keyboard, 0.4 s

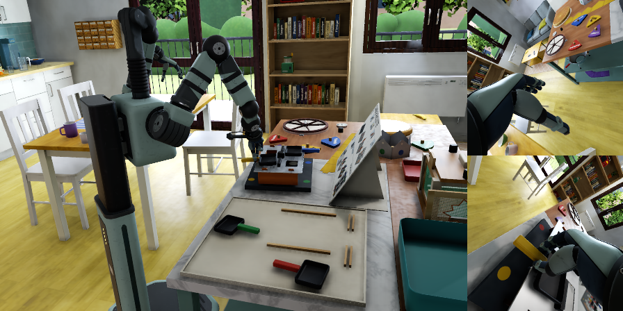R 55 569 1443, 5 100 -1, 20 0 98, 12, tips 11 24 104, 20 49 105, 7 50 105, -9 36 47. L -318 317 1913, 0 100 0, -86 0 -52, 81, tips 13 10 103, 18 -89 104, 3 -89 105, -11 -90 102. Base. Camera 1518, -2 36 93, 100 5 0

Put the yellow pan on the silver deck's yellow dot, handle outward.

R> a1 f1 w1 e3 x12 thumb 2 0 0
